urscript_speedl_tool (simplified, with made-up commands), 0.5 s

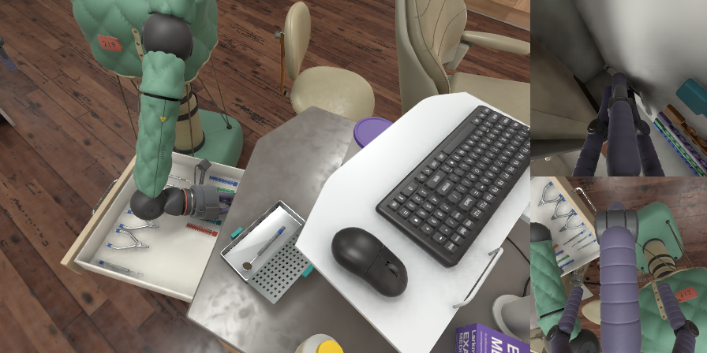R -467 318 442, 0 100 0, -97 0 25, 102. L -30 681 393, 86 42 29, -40 91 -13, 9. Camera 1290, 3 82 57, 100 -3 0

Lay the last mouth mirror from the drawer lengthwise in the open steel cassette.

right: speedl(in_tool([0.000, 0.000, 0.000, 0.00, 0.00, 0.00]), a=5)
right: rq_move(0)
left: speedl(in_tool([-0.052, -0.002, -0.108, 0.04, 0.32, 0.23]), a=5)
left: rq_move(255)
